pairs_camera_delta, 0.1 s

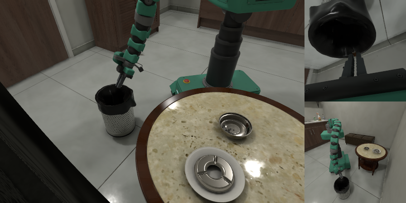R -192 -93 1036, -45 83 32, 55 54 -64, 8. Camera 976, -3 -74 -67

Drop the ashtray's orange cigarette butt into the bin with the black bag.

position x=-9 y=-1 z=+14 rotation rx=-0.1 ry=-0.2 rz=+0.0 grip=-1
